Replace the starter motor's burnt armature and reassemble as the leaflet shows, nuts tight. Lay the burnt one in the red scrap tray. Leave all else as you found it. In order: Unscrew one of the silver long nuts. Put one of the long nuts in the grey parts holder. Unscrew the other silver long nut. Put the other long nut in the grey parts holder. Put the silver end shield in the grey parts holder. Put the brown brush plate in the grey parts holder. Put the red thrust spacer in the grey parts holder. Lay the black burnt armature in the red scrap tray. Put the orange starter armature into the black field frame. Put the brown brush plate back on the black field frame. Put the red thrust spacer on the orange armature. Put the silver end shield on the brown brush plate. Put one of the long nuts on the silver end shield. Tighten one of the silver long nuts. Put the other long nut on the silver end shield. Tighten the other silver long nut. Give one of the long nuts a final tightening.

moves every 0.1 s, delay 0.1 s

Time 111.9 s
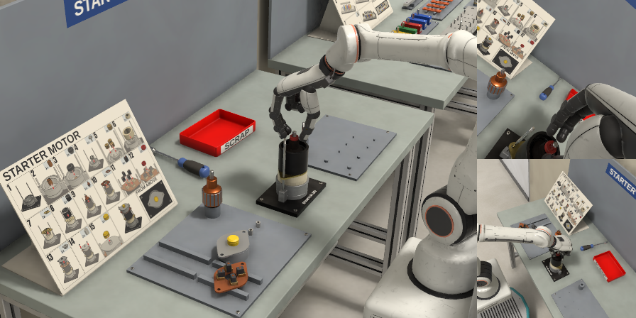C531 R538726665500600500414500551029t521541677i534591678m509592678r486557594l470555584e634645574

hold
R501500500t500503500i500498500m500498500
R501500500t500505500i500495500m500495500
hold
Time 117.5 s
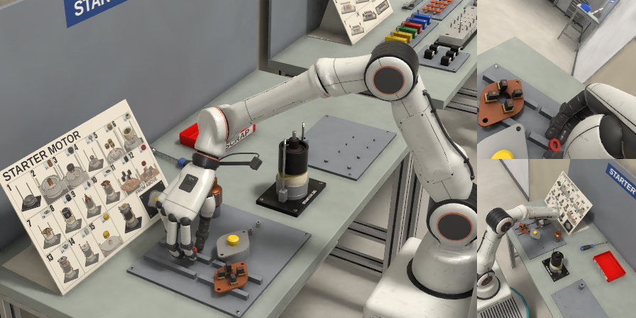C531 R477763598500600500442500418018t521546677i534584677m508588678r486561581l469560573e581654602

Rr500497508l500498505
Ri500504501r500499506l501497508
Rr500500505l502497505
Rr500500503l501498504
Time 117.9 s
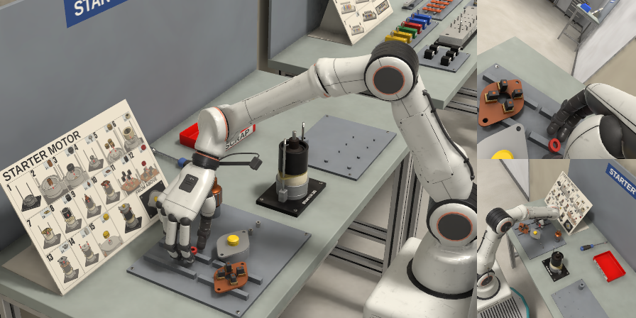C531 R477763598500600500442500418032t521540677i534593678m508593678r486559589l469556581e581654602

Rr500500503l501500502
Rl500500502
Rr500499502l501500502
Rm501500500
Rr500499501
R502498500r500499501
R503498500r500499501
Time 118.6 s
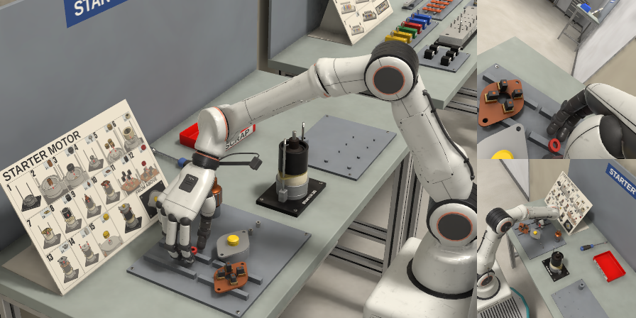C531 R477763598500600500442500418032t521540677i534593678m509593678r486558593l470555585e581653601

hold
hold
hold
R501488501
R501476501
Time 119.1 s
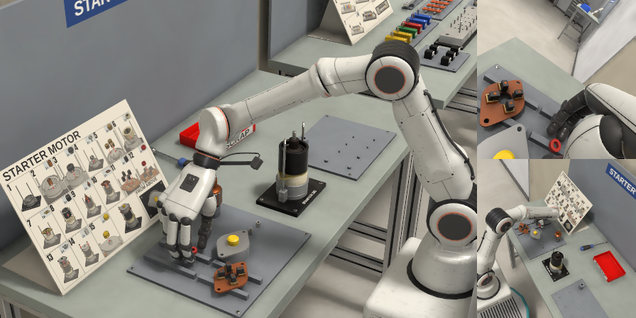C531 R478763598500600500442500418032t521540677i534593678m509593678r486557594l470555585e582653601

R501464500500503500500
R502457500500507500500
R504451504500511500500
R507450508500513500500
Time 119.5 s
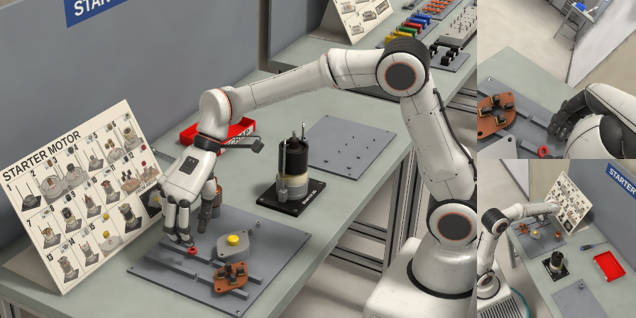C531 R478746598500600500436500423032t521540677i534593678m509593678r486557594l470555585e591649599

R512453512500515500500
R516457515500517500500
R520462520500517500500
R522469523500517499500
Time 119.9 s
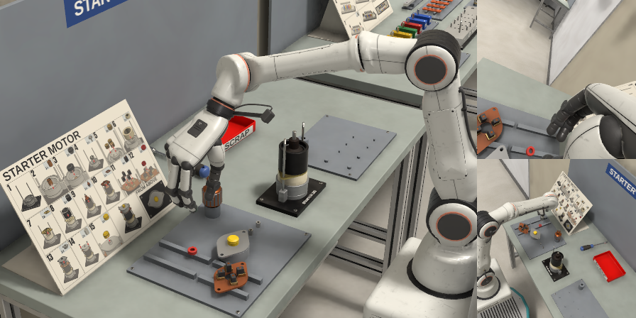C531 R483727604499600500419500441032t521540677i534593678m509593678r486557594l470555585e605644595

R524477525500517499500
R526482527501517500500
R527488528501517500500
R527492527501516499500
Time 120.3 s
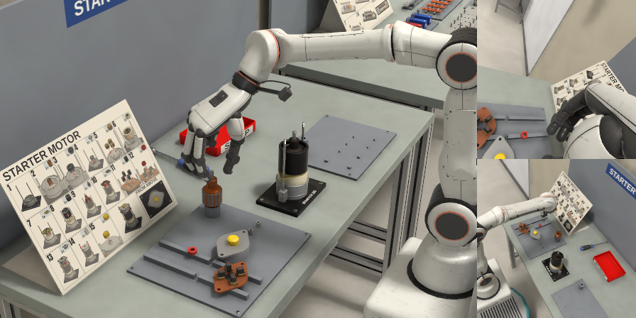C531 R494717615499600500407499464032t521540677i534593678m509593678r486557594l470555585e619643590

R527495528501516499500
R527497529501517499500
R527499530501517499500
R527500529501517499500
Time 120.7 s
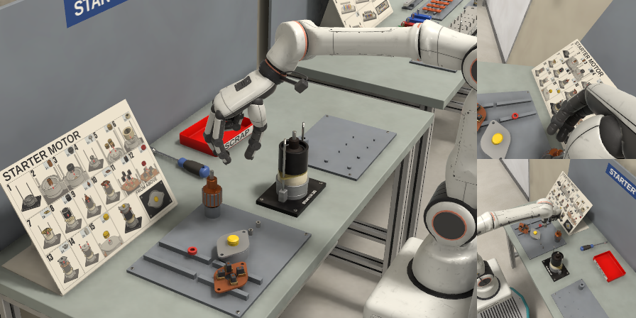C531 R506715628499600499400499490032t521540677i534593678m509593678r486557594l470555585e629643585

R528500529501517499500
R530500531501517499500
R530500532501517499500
R531501534501517499500
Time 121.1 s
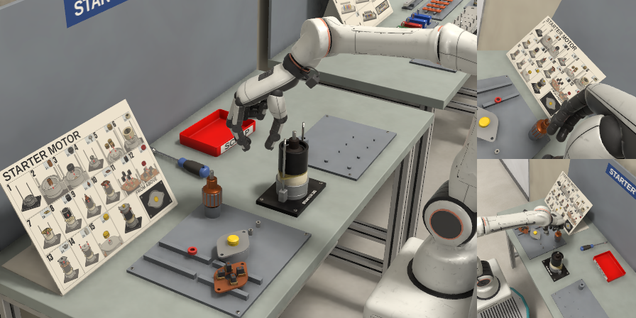C531 R518715641499600499401499517032t521540677i534593678m509593678r486557594l470555585e635644579

R533500535501517499500
R535500536501516498500
R533500535501514498500
R531501533501512498500
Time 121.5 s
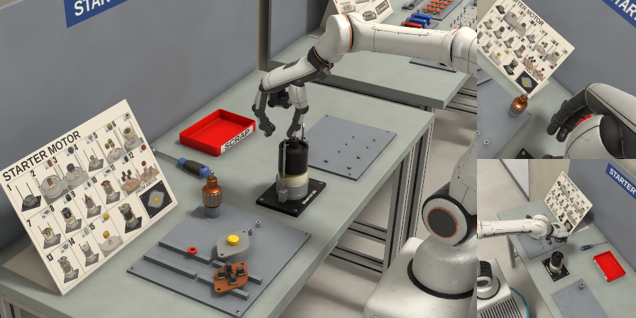C531 R532715656499600499409499541032t521540677i534593678m509593678r486557594l470555585e636645573

R524501526501508498500
R518501519501505499500
R509501510
hold
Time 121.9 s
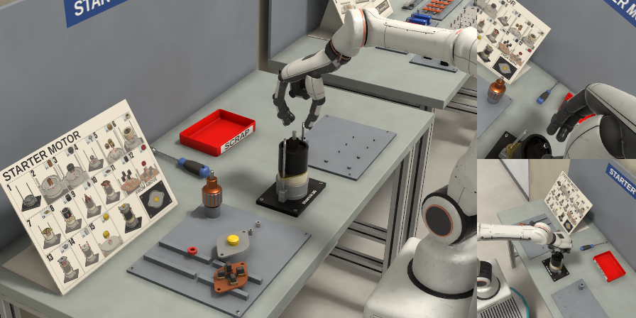C531 R542715666499600499414499551032t521540677i534593678m509593678r486557594l470555585e635645571

R500501501501500498500
R500500500
hold
R500501500500500500500
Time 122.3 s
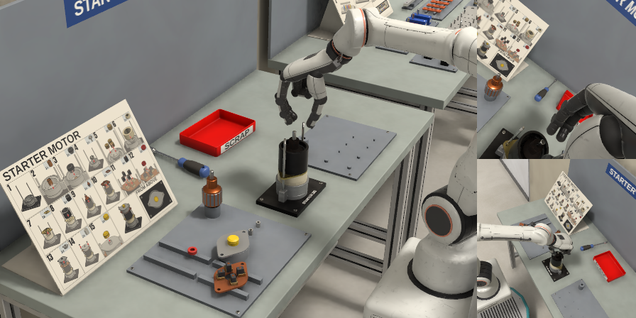C531 R542715666500600500414500551032t521540677i534593678m509593678r486557594l470555585e635645572

R496507499
R493515498
R493520498
R495522498
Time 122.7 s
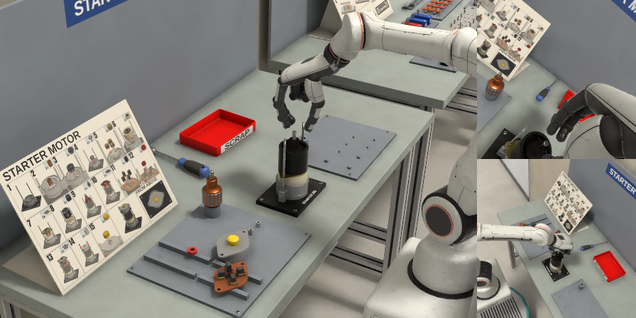C531 R540720666501600500414501551032t521540677i534593678m509593678r486557594l470555585e634645573

R497521498
R499517499
R501510500
hold
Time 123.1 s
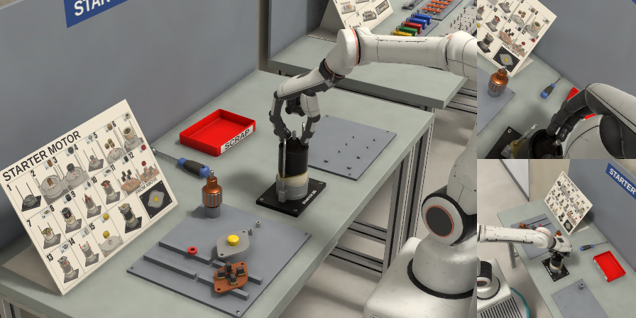C531 R539728665501600500414501551032t521540677i534593678m509593678r486557594l470555585e634645575

hold
Rt500503500i500496500m500497500
Rt500506500i500494500m500495500
Ri500494500m500495500
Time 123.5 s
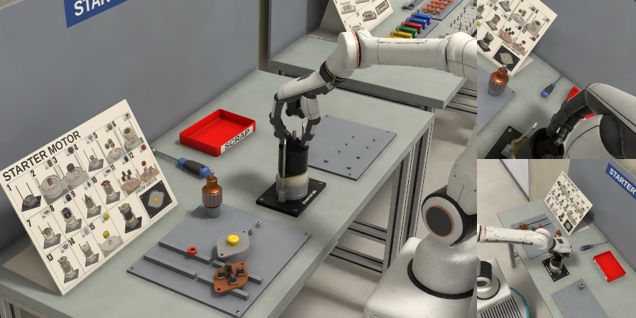C531 R539728665500600500414500551029t521541677i534591678m509592678r486557594l470555585e634645574

Rt500505500i500494500m500495500
Rt500505500i500494500m500495500
Rt500501500i500499500m500499500
Rt501510497i499494498m499495498r500500498l500500498
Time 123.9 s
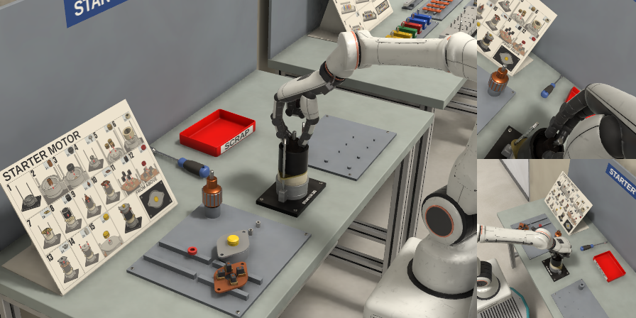C531 R539728665500600500414500551019t521546677i534585679m509587679r486557594l470555585e634645574

Rt502522492i498490495m499491495r500500496l500500496
Rt503530489i497485494m499486493r500500496l501500496
Rt503528490r500500496l501501496
Ri497484495r500500496l501501496
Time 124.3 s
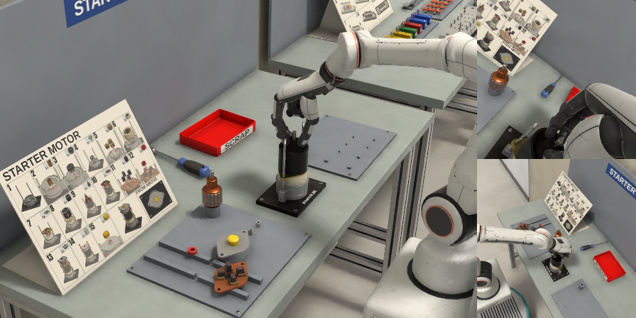C531 R539729665500600500414500551015t522548676i534585678m509586677r486557590l470555581e634645574

Rr500500496
Rr500501496l500501497
Ri497485495r500501496l500501497
hold
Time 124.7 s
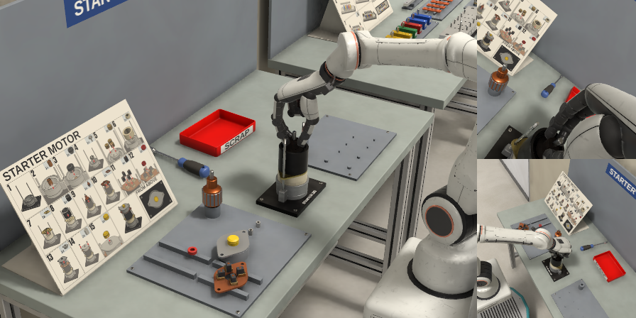C531 R539729665500600500414500551015t522548676i534584678m509585677r486557585l470557577e634645574

R500499500r499501497l500501497
R499499500
Rr499502498l500501498
hold
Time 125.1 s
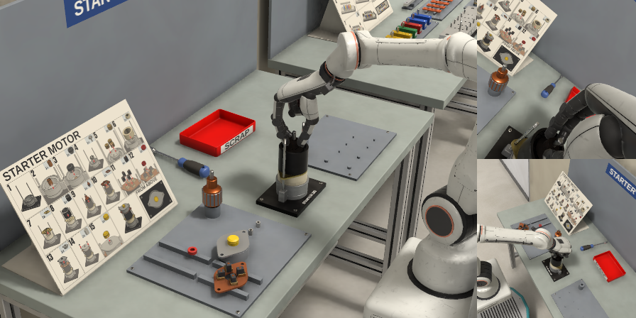C531 R539729665500600500414500551015t521548676i534584678m509585677r486558581l469558573e634645575

hold
R500492500t503528490m499487495r500502498l500501499
R500484500
R500476500
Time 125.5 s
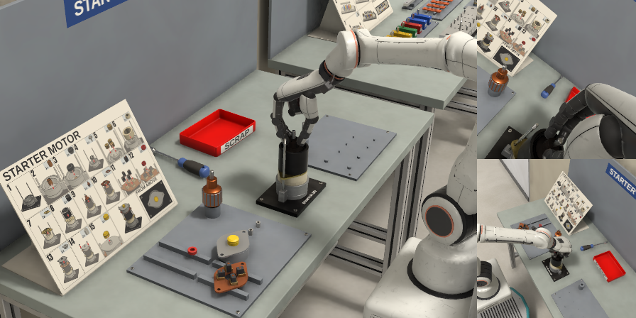C531 R538727665501600500414500551015t521548676i534585678m509585677r486560580l469559572e634645574

R501470500
R501467500
R500465501
R499461503
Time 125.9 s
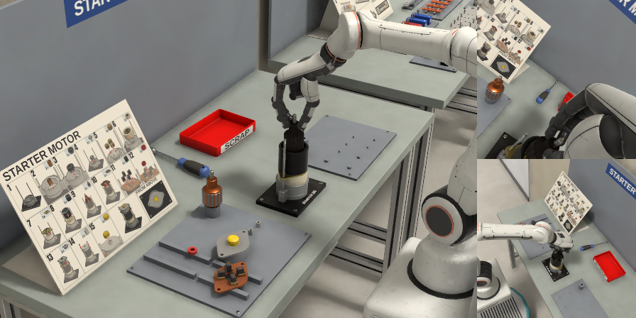C531 R538713665500600500414500551015t521548676i534584678m508585678r486561579l469560572e635645573

R497455507
R490460519
R483471532
R478486541
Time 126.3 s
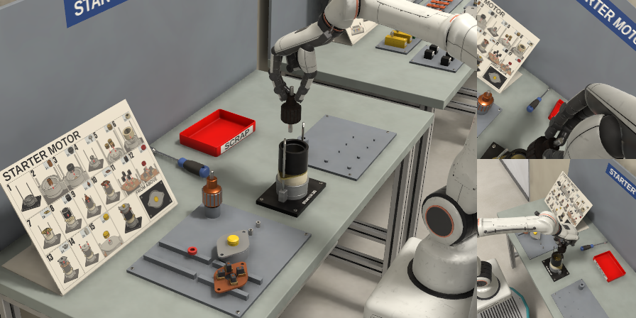C531 R534697673500600500414500551015t521548676i534584678m508585678r486561579l469560572e629643580

R476497544
R477505544502500500500
R476508544504501499500
R476510542505501499500
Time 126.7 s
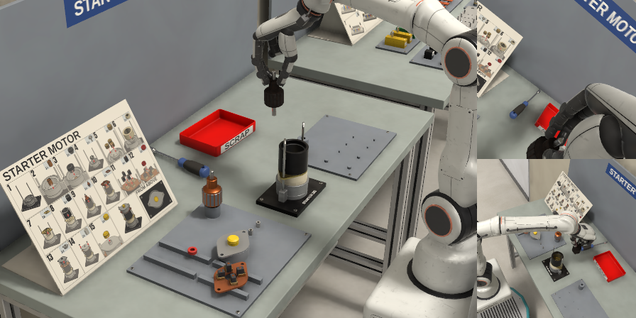C531 R524699693503600501414502552015t521548676i534584678m508585678r486561579l469560572e615643598

R476512542506501499500
R477513542507501498500
R477514541507500498500
R477514540507500498500
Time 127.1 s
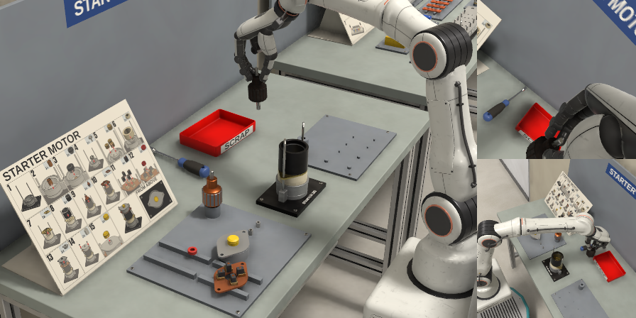C531 R515704709507600507415502552015t521548676i534584678m508585678r486561579l469560572e606646609

R477515541508501498500
R477515541508501498500
R477515539507500498500
R476516540507500498500
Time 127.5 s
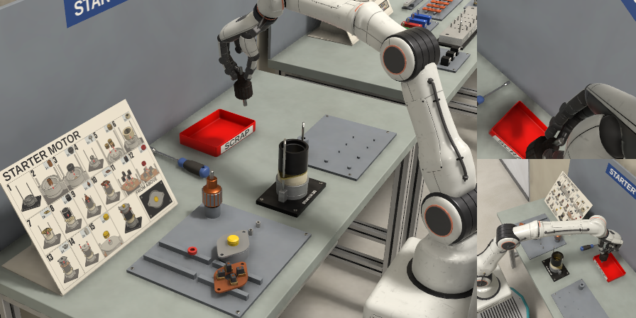C531 R503713731512598516415502553015t521548676i534585678m508585678r486561579l469560572e591657627

R478519538507501498500
R482527532507500498500t502527490i496484494m500487494
R486535524506500499500
R492540513
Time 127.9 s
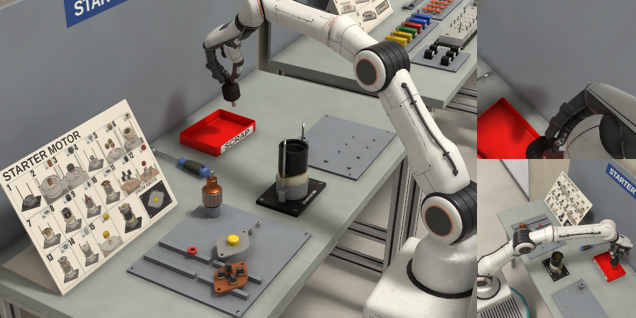C531 R495727746516596522416502554015t521548676i534585678m509585678r486561579l469560572e581669638

R497540505503500500500
R500532500
R500521499
R501508498
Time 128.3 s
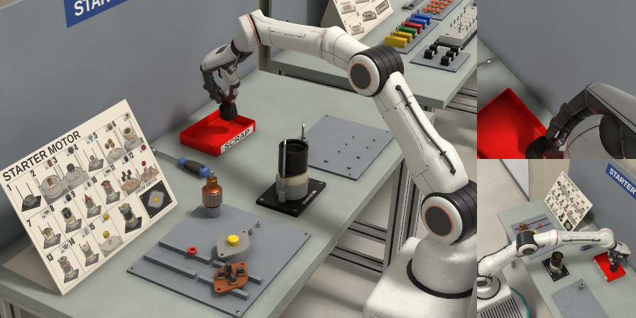C531 R494741747517596524416501554015t521548676i533585678m509585678r486561579l469560572e580671639

R501500498
hold
hold
hold
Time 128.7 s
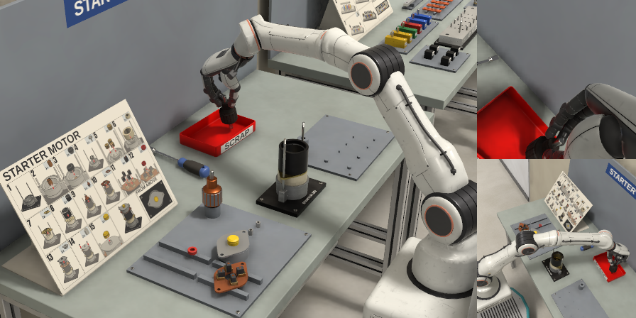C531 R494743747516596525416501554015t521548676i533585678m509585678r486561579l469560572e581670639

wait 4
R501497498
R501499498
R500501499
R500502499
R501502499
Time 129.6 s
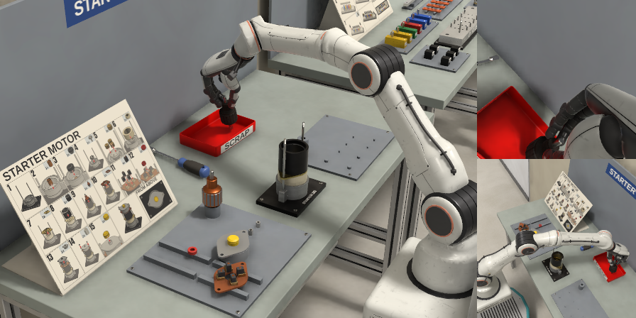C531 R494744747516596525416501554015t521548676i533585678m509585678r486561579l469560572e580670639

R501502498
R501497499
hold
hold
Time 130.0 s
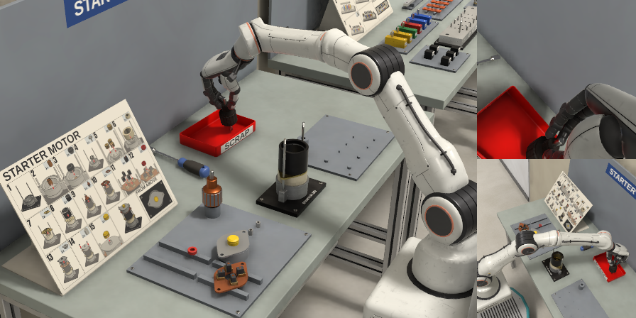C531 R494745747516596525416501554015t521548676i533585678m509585678r486561579l469560572e580670639

hold
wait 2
R495501490505500497500
R490505482510500495500
R487508478510499494500
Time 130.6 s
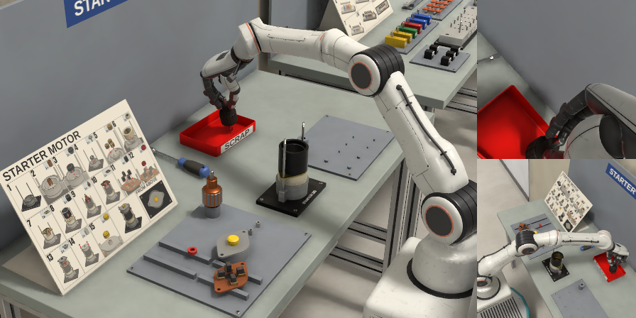C531 R493745745519594529416500554015t521548676i533585678m509585678r486561579l469560572e579668635

R488511481508499495500
R490512483506500496500
R492514484504500497500
R494513488
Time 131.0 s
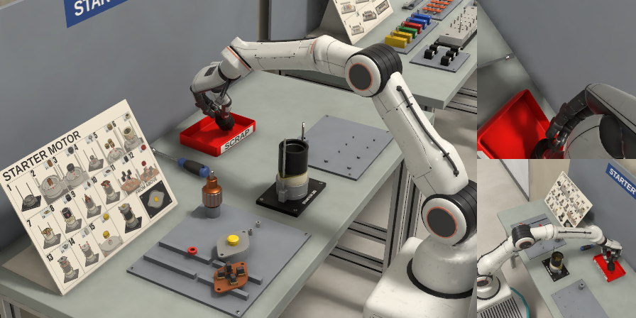C531 R489750738525588540416500554015t521548676i533584678m509585677r486561579l469560572e576667630

R495512490500500500500
R497510492
R499508495t501521493i498488496m500490496
R500503497t500507498i500497499m500496499
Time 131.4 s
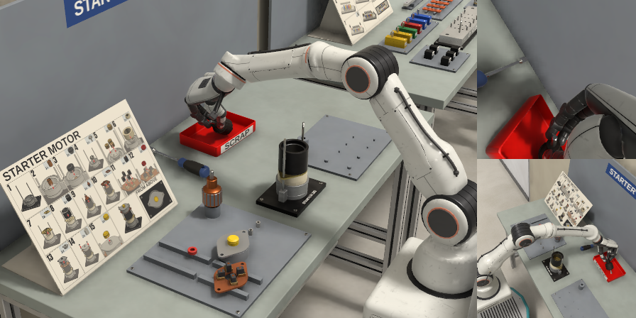C531 R486755734526587541416500554015t521548676i533583678m509586677r486561579l469560572e575667629

Rt500499500i500503501m500500499
Rt500498500i500506501m500501499
Rt500498500i500506501m500501499
R501499500t500497500i500504500m500502500
